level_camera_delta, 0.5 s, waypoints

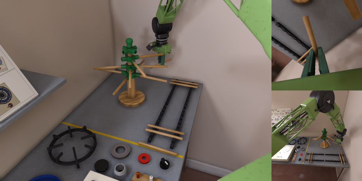R 139 551 1121, 3 100 -2, -61 3 80, 10. Base. Camera 688, -1 54 84, 100 3 0

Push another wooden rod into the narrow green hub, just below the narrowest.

R411436523499432498490 B500500500
